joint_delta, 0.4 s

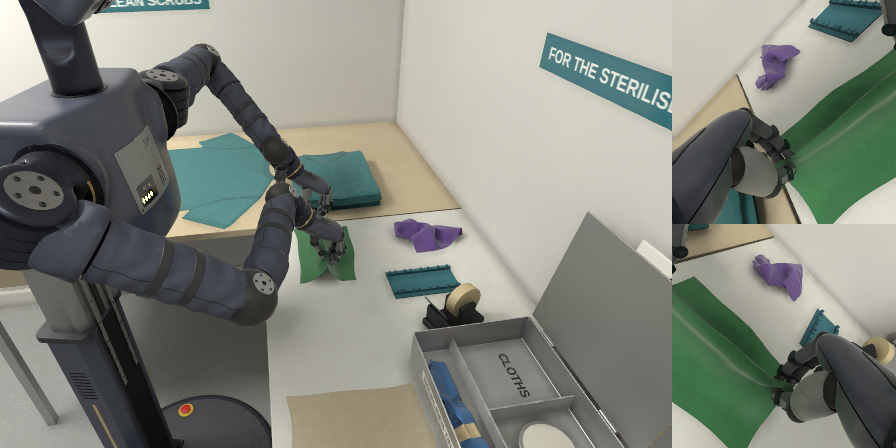R joints 50 -12 -89 82 14 -81 73, 409 226 915, 0 0 -100, 93 36 0, 0, tips 15 39 123, 21 53 125, 4 54 125, -13 49 122, -27 51 110. L joints 75 95 -120 123 14 -32 79, 363 420 916, 1 0 -100, -100 -9 -1, 1, tips 15 -40 122, 21 -55 124, 4 -57 124, -13 -53 122, -28 -55 109. Torso joints 812. Base. Camera 496 -663 1611, -6 83 -56, 100 6 -1

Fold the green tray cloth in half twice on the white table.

R531498517523511477495500t500503499i499497499m500499499r500500500l500500500 L506530556525581486422499t500498499i500501499m500500500r500500500l500500500 B500500500
